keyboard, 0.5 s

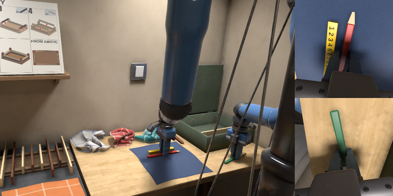R 436 536 1038, 0 100 0, -65 0 76, 14. L 106 532 1038, 0 100 0, 41 0 -91, 21. Base. Camera 549, 1 26 97, 100 -5 0

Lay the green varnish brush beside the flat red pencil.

R> r13 x13 L> r13 x3
